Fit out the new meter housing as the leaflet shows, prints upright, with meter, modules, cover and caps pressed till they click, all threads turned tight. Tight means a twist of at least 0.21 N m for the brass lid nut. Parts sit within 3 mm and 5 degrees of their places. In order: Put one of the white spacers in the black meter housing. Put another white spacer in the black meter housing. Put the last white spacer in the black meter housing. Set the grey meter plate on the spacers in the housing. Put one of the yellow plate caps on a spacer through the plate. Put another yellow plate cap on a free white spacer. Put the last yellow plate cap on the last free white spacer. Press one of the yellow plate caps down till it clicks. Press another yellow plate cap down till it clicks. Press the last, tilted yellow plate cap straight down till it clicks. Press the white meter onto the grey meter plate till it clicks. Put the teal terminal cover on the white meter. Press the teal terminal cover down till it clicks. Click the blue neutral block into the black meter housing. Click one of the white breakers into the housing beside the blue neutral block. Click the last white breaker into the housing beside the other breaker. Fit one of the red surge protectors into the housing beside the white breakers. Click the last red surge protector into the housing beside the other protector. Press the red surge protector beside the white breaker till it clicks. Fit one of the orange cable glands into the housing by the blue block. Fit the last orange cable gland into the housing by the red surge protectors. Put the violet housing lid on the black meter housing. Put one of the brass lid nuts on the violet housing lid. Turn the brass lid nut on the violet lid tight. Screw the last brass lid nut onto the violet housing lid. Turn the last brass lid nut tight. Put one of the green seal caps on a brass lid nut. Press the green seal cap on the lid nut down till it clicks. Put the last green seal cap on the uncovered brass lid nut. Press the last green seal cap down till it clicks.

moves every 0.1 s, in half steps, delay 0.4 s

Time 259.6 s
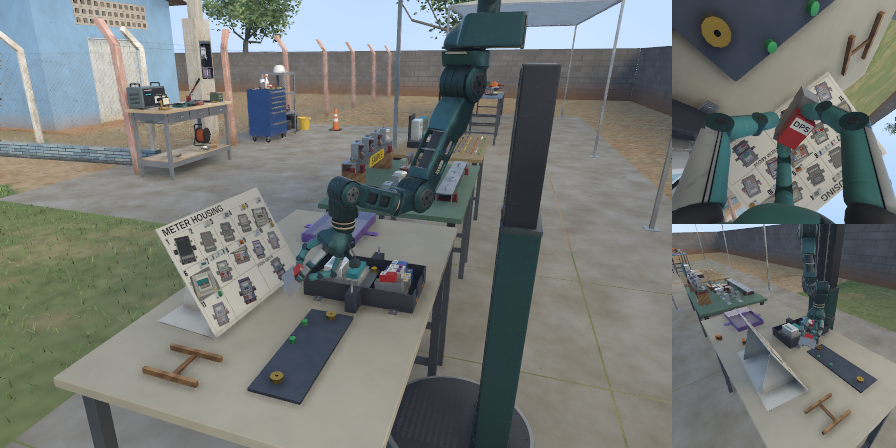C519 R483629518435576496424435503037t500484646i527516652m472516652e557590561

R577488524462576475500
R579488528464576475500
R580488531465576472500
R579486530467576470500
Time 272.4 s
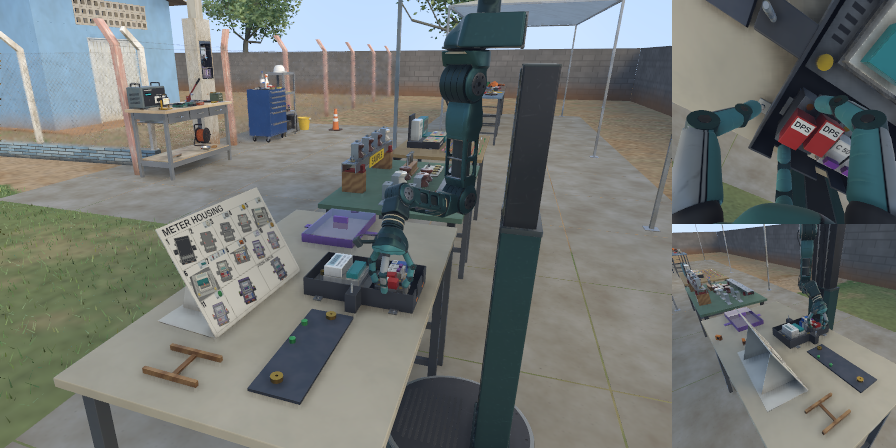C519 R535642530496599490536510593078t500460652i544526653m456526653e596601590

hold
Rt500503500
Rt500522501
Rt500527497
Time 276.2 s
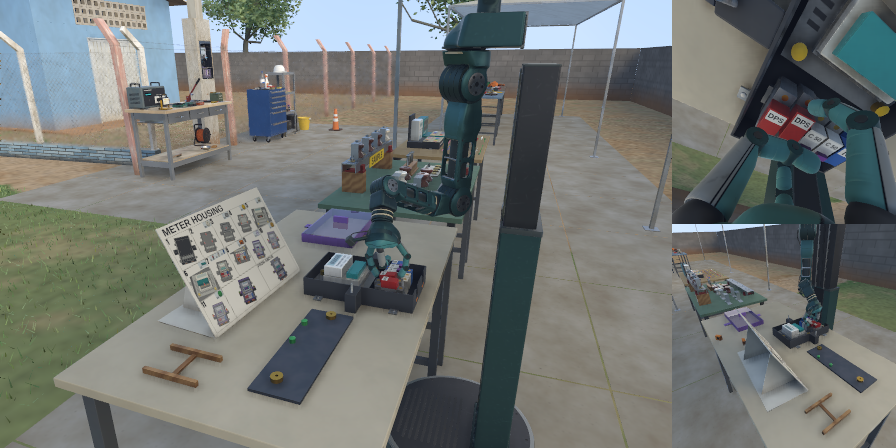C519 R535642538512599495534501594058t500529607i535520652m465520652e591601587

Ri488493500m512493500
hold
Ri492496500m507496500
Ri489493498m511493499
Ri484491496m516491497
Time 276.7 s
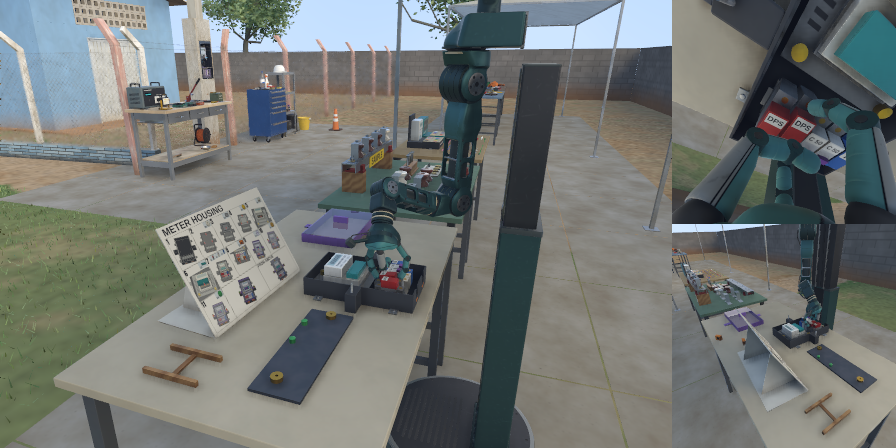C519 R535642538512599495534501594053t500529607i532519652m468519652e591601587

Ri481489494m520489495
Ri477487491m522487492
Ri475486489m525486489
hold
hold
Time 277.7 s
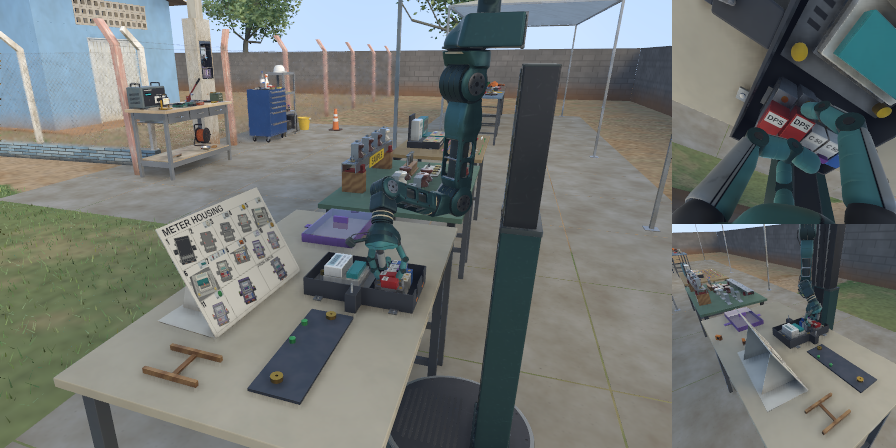C519 R535642538512599495534500594046t500529607i528516654m472516655e591601587

R515492496500502515500
R512494499501502512500
R506496500502502508500
hold
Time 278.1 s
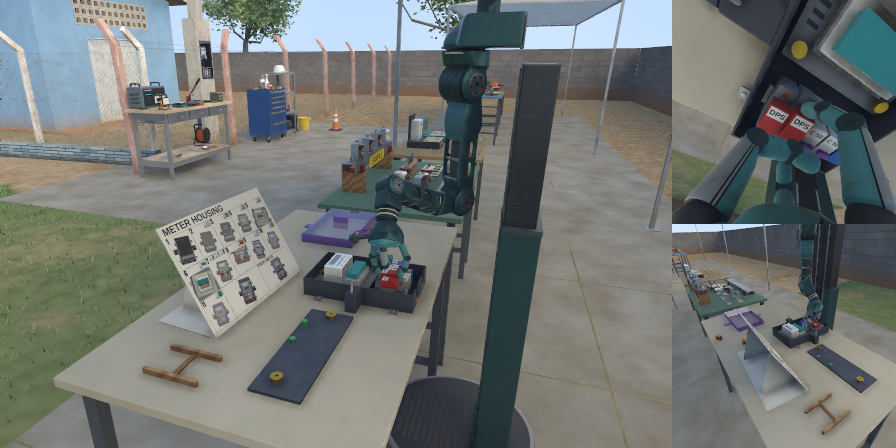C519 R537640538505600496535502594046t500529607i528516654m472516655e595601589

hold
hold
R500500500500498500500
R502502499
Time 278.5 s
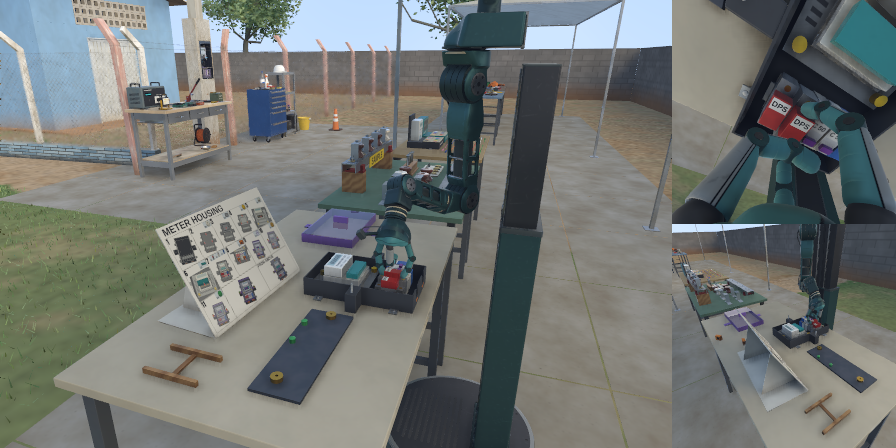C519 R538639538499600497536504593046t500529607i528516654m472516655e598600592

R502504499
R502504499
R500506500
R500510500
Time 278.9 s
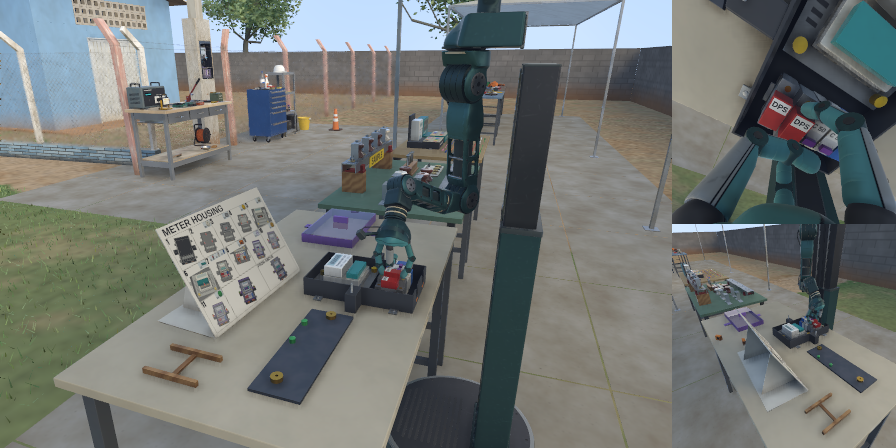C519 R538639537498600497535504594046t500529607i528516654m472516655e598600592

R501510502
R502510501
R502510499
hold
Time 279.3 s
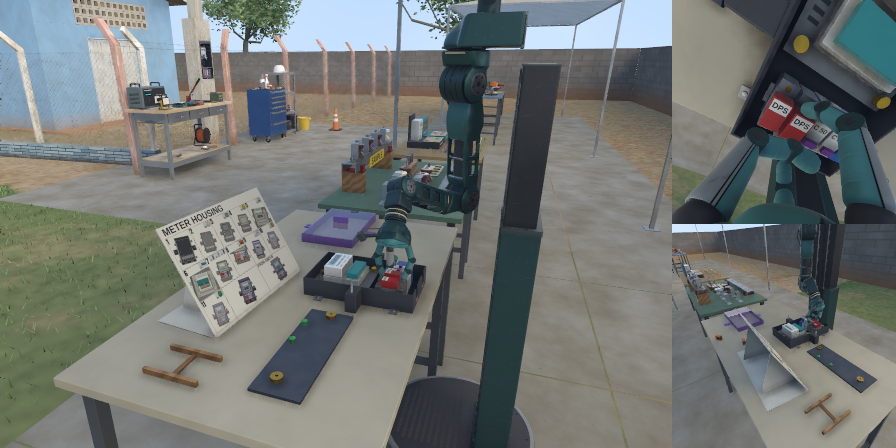C519 R538641537499600497535504594046t500529607i528516654m472516655e598600592

hold
hold
R501506502
R501510502
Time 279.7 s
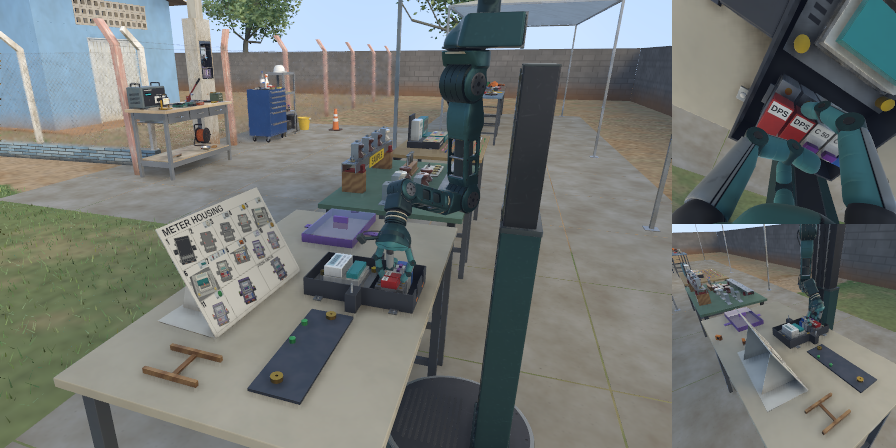C519 R538642537498600496535504594046t500529607i528516654m473516654e599600592

R502514501
R502518501
R502524501i493496497m506496497
R502526501i490494495m509495495
R502528501i486492494m512493494
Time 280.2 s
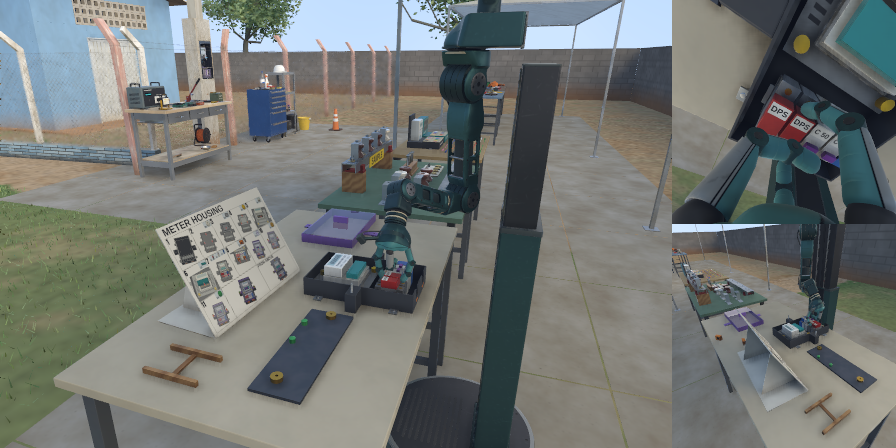C519 R538642537498600496535504594046t500529607i528516654m473516654e599600592

R502530501i482489493m515491494
R502532501i479488494m519489495
R502536501i481489497m517490498
R495502497500500500500
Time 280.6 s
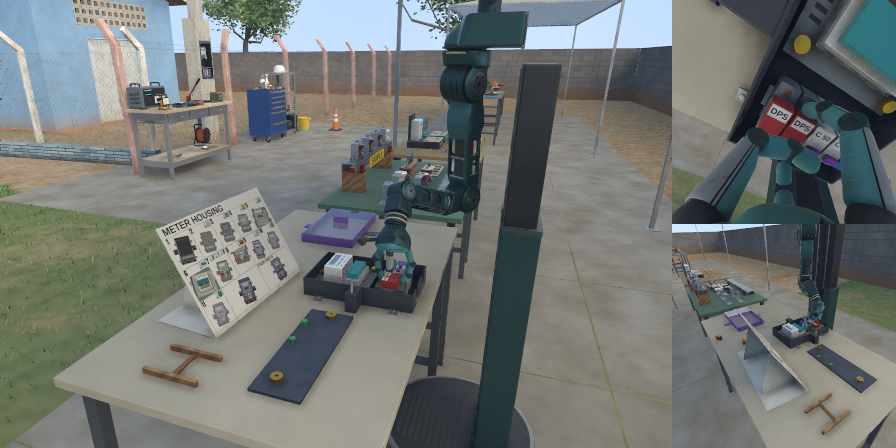C519 R538644537498600497535504594047t500529607i529517652m472516652e599600592

hold
hold
Ri493496497m508495498
Ri490494495m512493496
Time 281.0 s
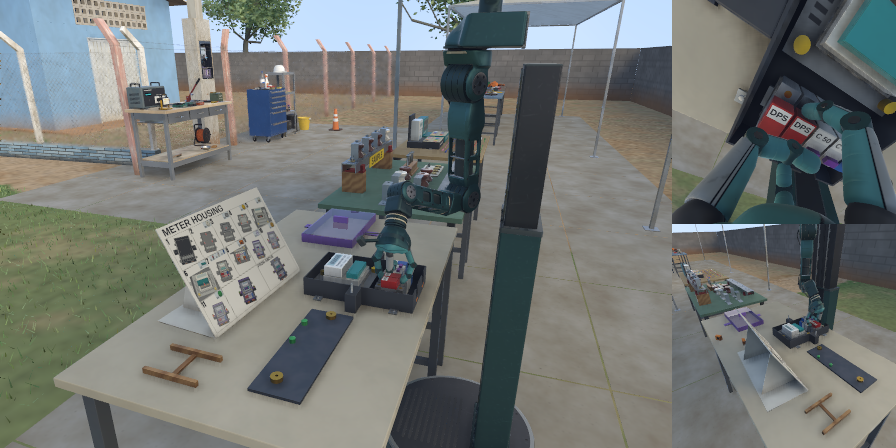C519 R538644537498600497535504594046t500529607i528516652m473516652e598600592

R498508499i487492493m516491494
Ri496498497m505497498
Ri501500499m500500499
Ri505503500m495503500
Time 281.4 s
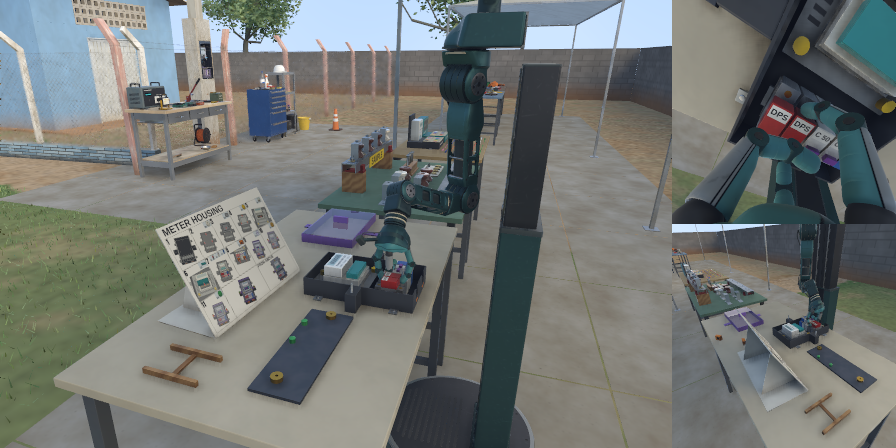C519 R538643537498600497535504593047t500529607i528516654m472516654e598600592

Ri508505502m492505501
Ri510506503m489507502
Ri508504503m487508503
Ri508504504m487507504
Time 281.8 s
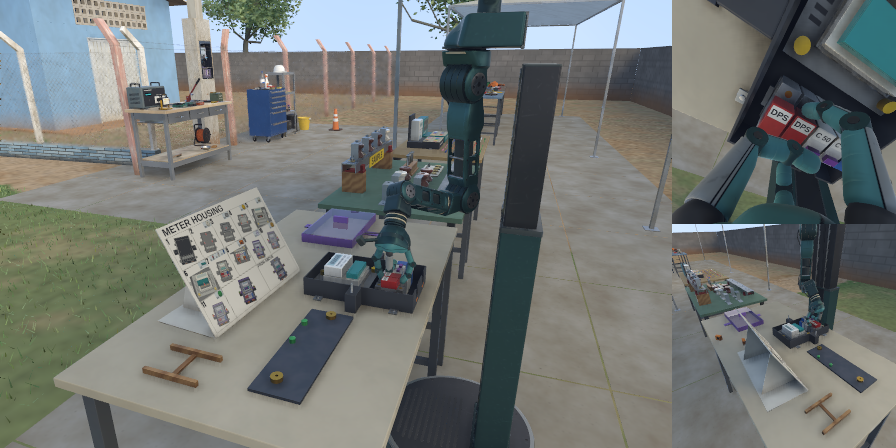C519 R538643537498600497535504594048t500529607i529517652m471517652e598600592

Rm491505504
Ri504502502m493504504
Ri502501501m496502503
Ri499500498m499501501
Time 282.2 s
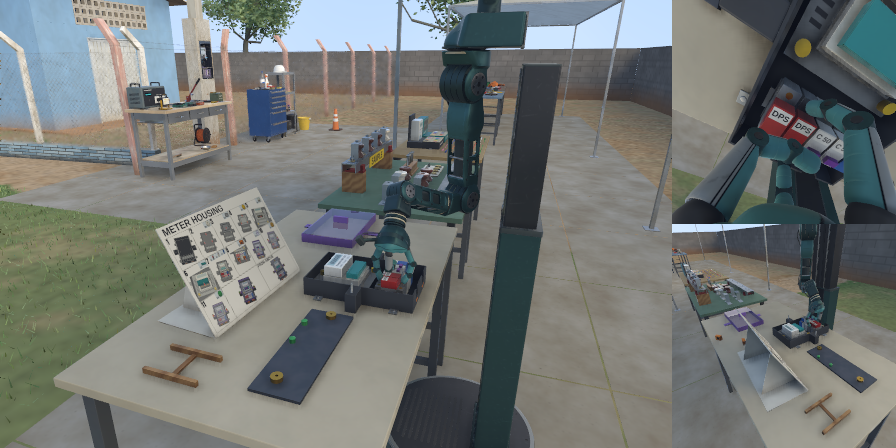C519 R537643537497600497535504594057t500529607i535520654m465520653e598600592

hold
Ri496498498m503499498
Ri498499499m504498496
R501504502m504497496
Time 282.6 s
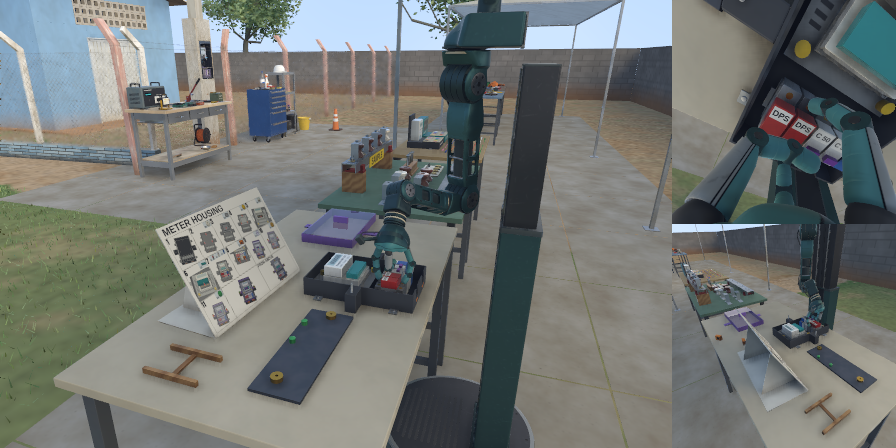C519 R537642537498600497535504594058t500529607i536521656m465520656e598600592

R500494500i499499500m505497496
R500484500m501500500
R498472501m497501503
R495464505500502500500m497502505
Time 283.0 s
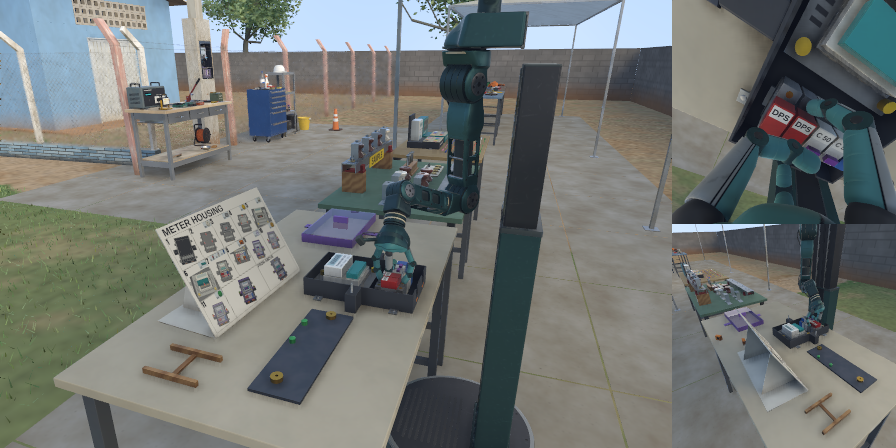C519 R538643537498600497535504593054t500529607i533519654m467519653e598600592

R492462515500504500500m496502504
R472470541500510500500i501501500m498501501
R452482572500518500500i502501499m499500498
R438492597498524501500m500500497
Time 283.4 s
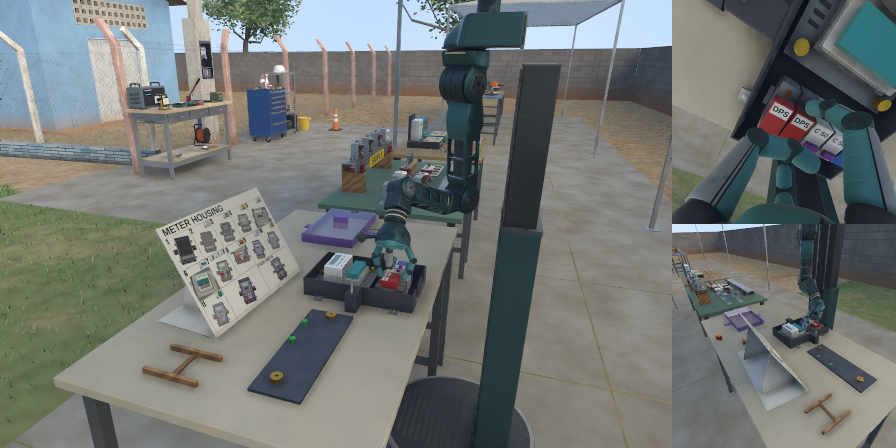C519 R537639537497600497535504594053t500529607i533519654m468519653e597600591

R431498609498526501500
R428500612500526500500
R426500612500528500500
R426502612501528502500
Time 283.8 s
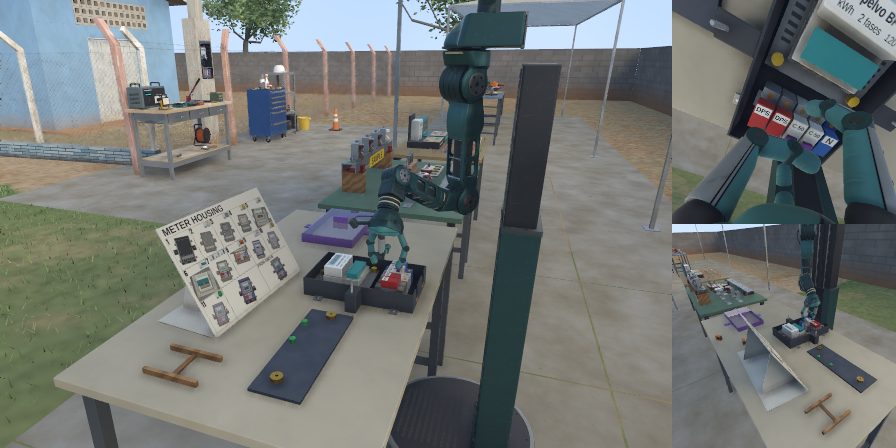C519 R530633548497600496544505589056t500529607i534519653m465520654e596600589

R426502612501528502500
R426500612501528502500
R424500613501528502500
R424500613501528502500
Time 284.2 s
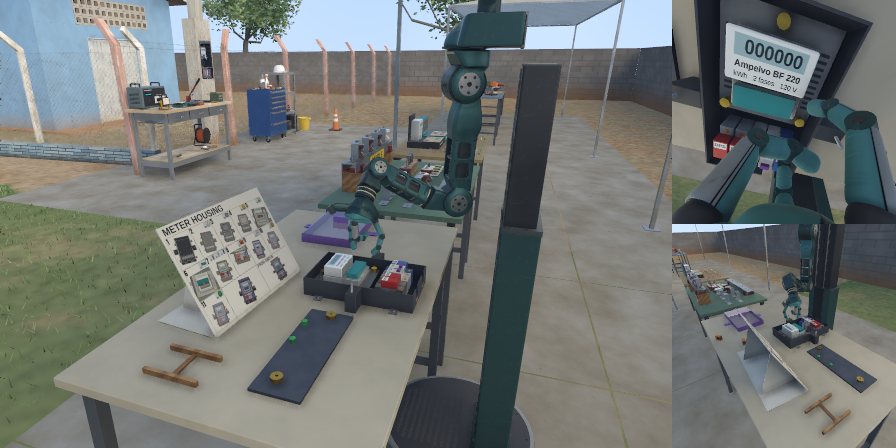C519 R514633573496600495562506578057t500529607i535520653m465520653e587601587

R426500612501528502500
R428500612501528502500
R426500612501528502500
R426500612501528502500
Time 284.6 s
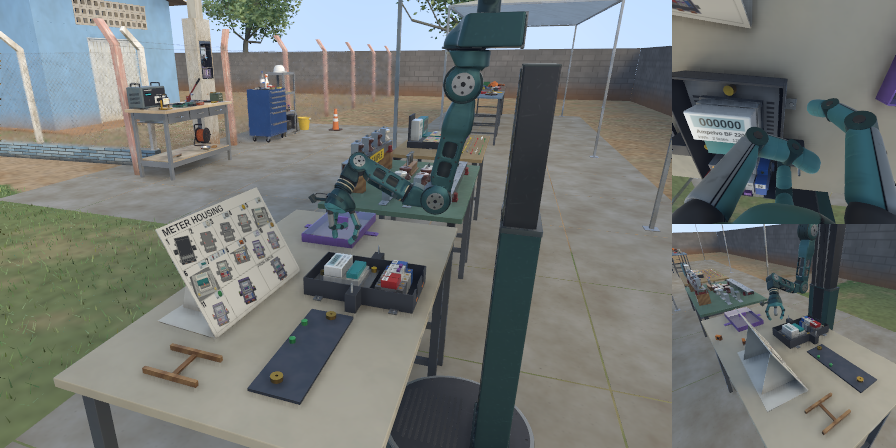C519 R498633597494600495577508564057t500529607i535520653m465520653e572598593

R425502611501528502500
R429510608501528504500
R435520600501526504500
R455536567501518502500
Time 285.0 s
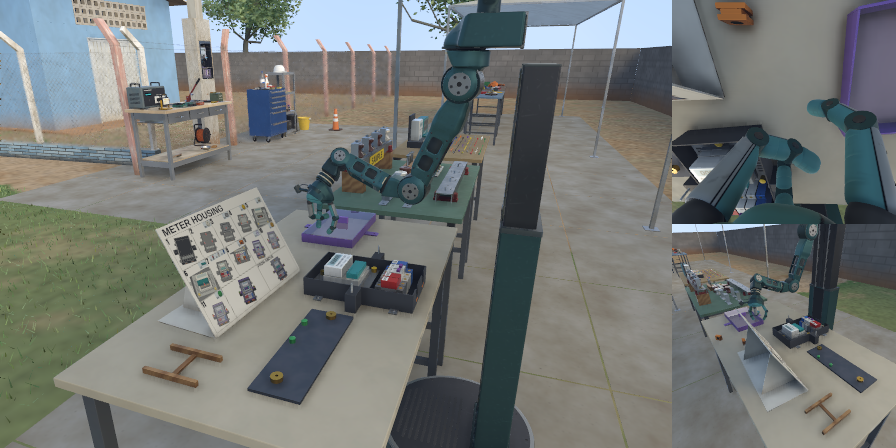C519 R482633622493600495588509546057t500529607i535520653m465520653e557592605

R476548532502508501500
R491536507
R498512499
hold
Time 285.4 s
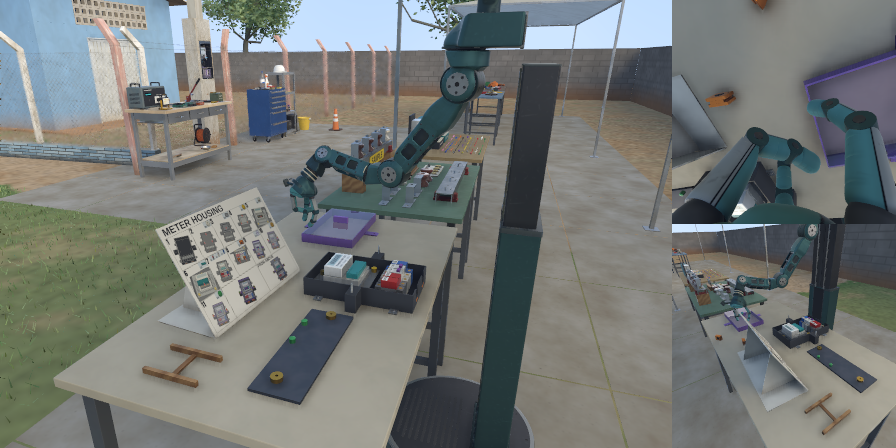C519 R467636644491599496595510528057t500529607i535520653m465520653e544581616

hold
R500502500
B508500500
B522500500
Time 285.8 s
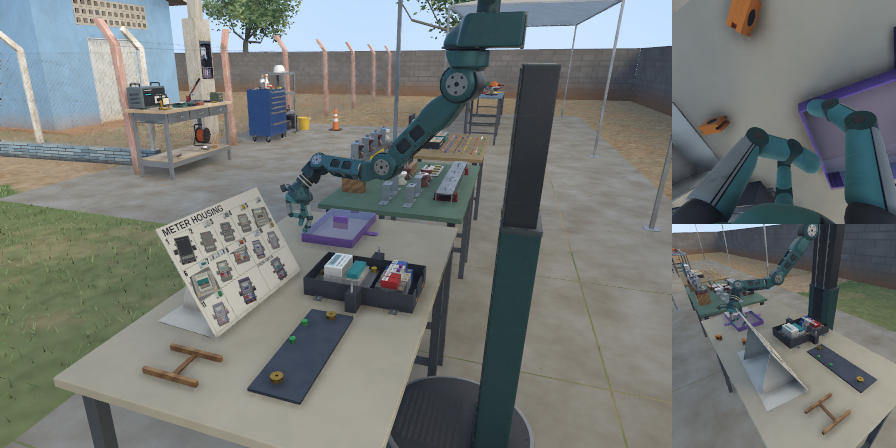C519 R465642646490599497596510527057t500529607i535520653m465520653e543580617

B538500500
B548500499
B553500499
B550500499
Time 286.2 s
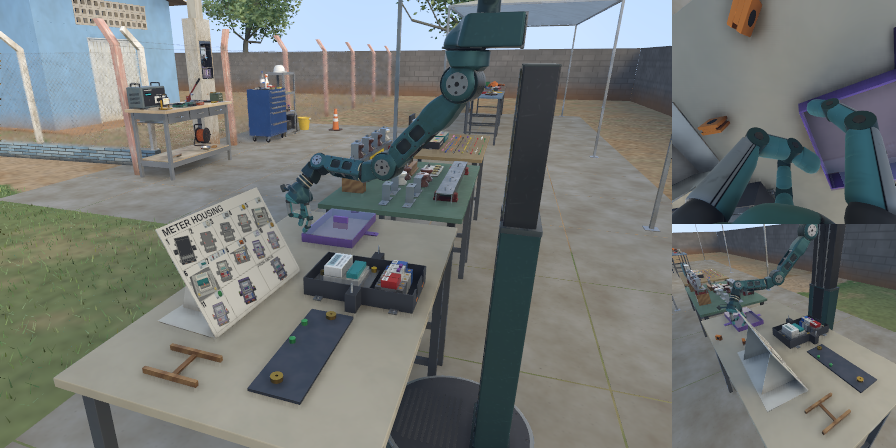C519 R464642646490599498596511527057t500529607i535520653m465520653e539580618

B539500500
B524500500
hold
hold
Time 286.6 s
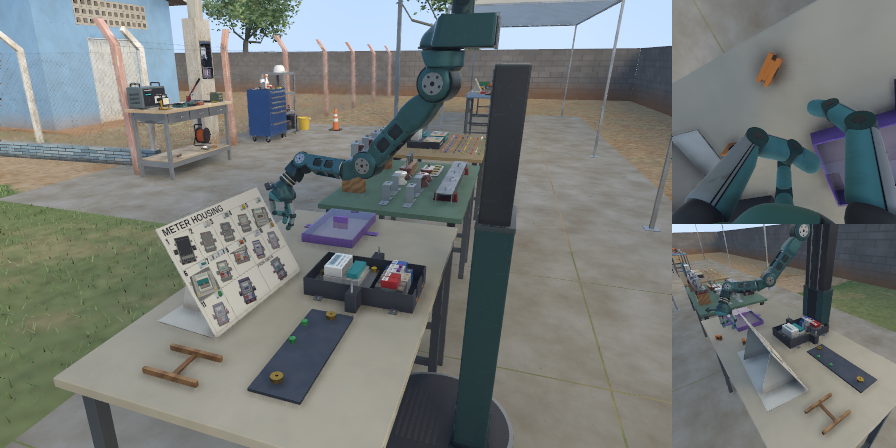C519 R443643655490599497596510527057t500529607i535520653m465520653e519580626

hold
hold
hold
hold
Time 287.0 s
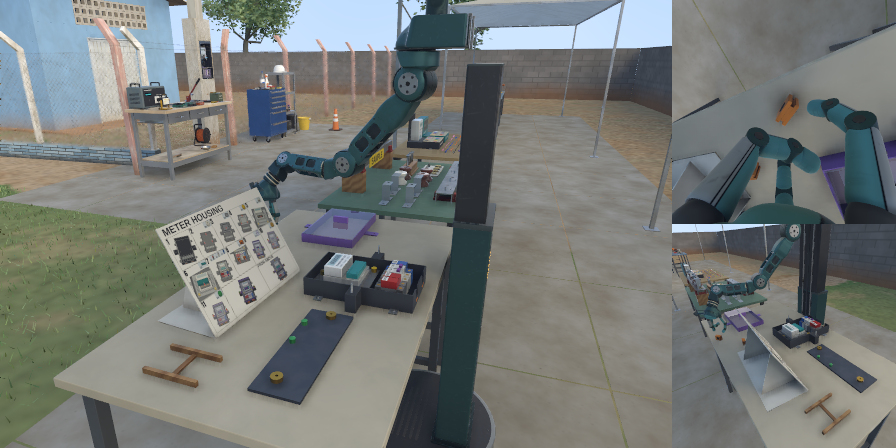C519 R435643658491600497596510527057t500529607i535520653m465520653e513580628

hold
hold
R504502499t500496508i494497500m506497500
R502510499t500464538i488493499m512493499
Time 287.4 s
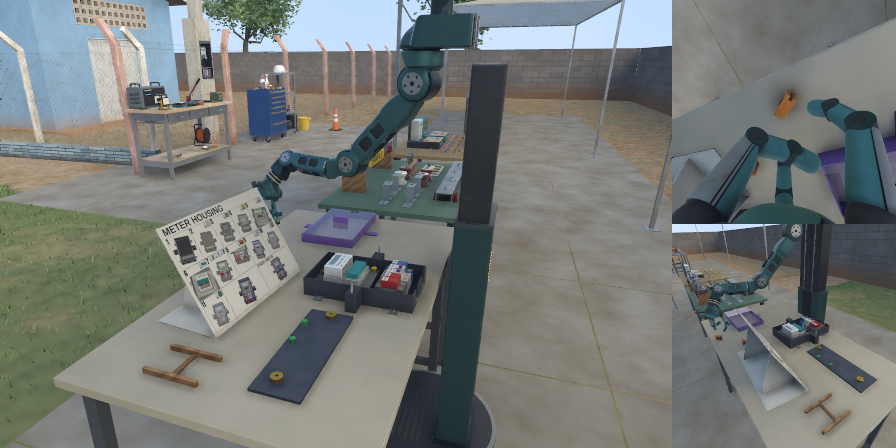C519 R436642657490599497596510527057t500529607i535520653m465520653e514580628

R501514502t500447544m511494500
R501514502t500458532
R502510501t500473512i497498500m503498500
Rt500489503
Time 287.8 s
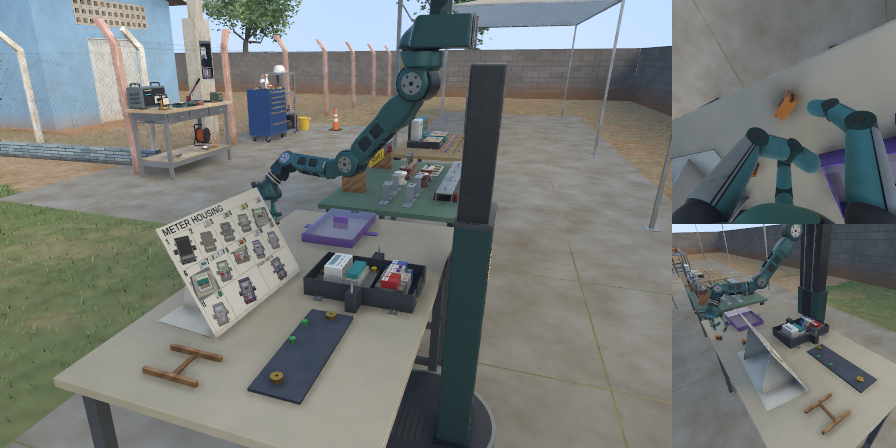C519 R436643657490599497596510527052t500527611i532519653m467519653e514580628

R502502499
hold
hold
hold
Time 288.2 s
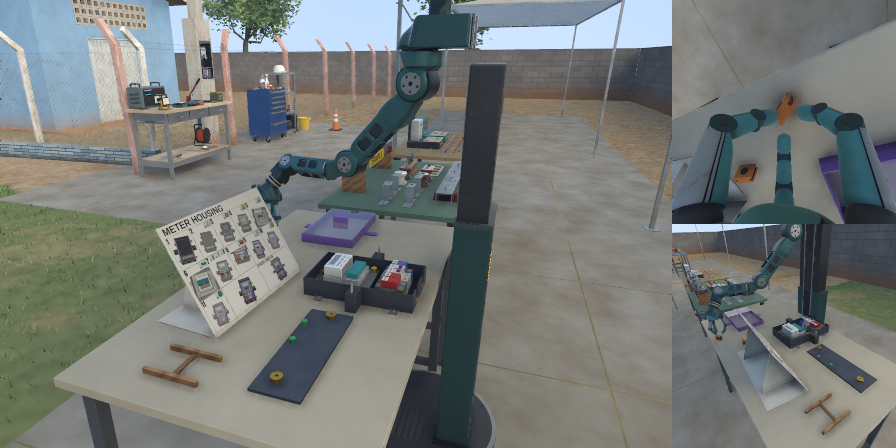C519 R436645658490599497596510527034t500478651i523513652m476514653e514580628

hold
hold
R502504501501502502500
R502508501
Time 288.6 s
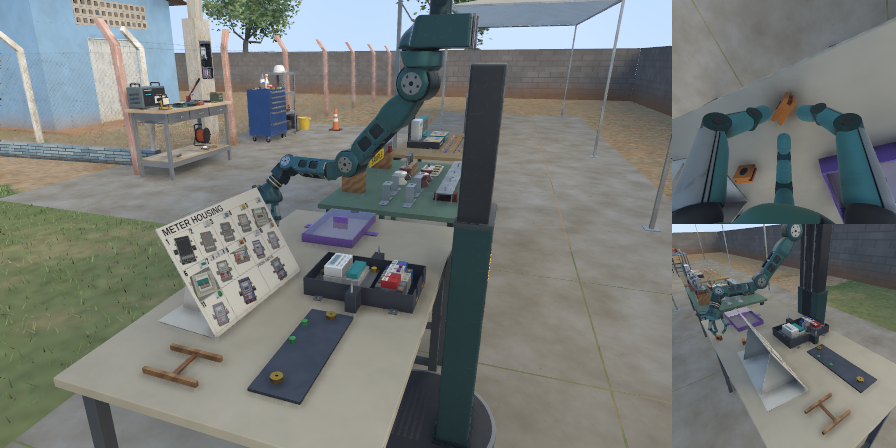C519 R436646658490599497596510527037t500474652i523513652m477513653e514580628

R502516501
R501522502
R500526500
R498524501
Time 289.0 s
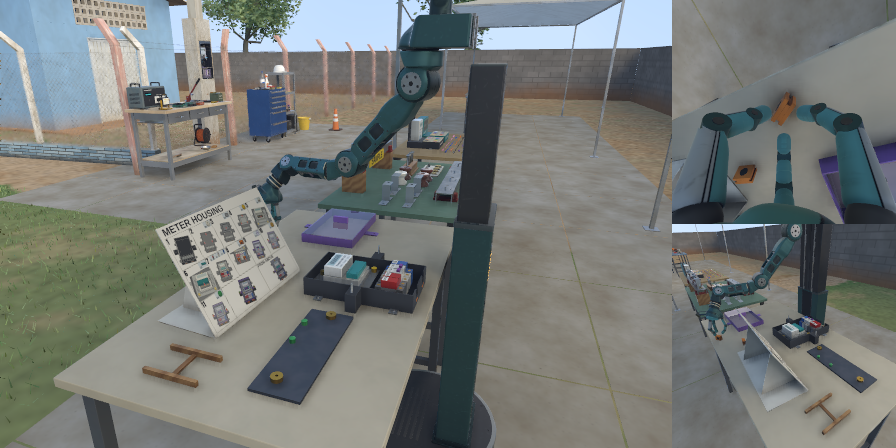C519 R437646658489599498596511526037t500474652i523513652m477513653e514580628

R500516500
R500506500
hold
R500500500
